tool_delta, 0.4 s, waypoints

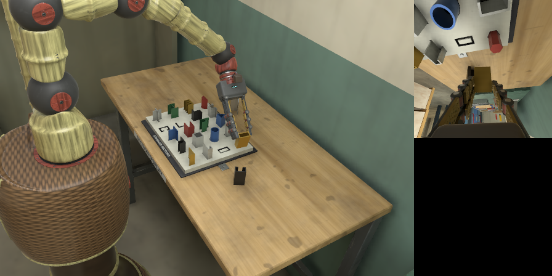R 150 747 1013, 25 72 -65, 94 -1 35, 39. Base. Camera 876, 3 61 79, 100 -4 0

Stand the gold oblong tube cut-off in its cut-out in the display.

R563457474487469489461 B500500500
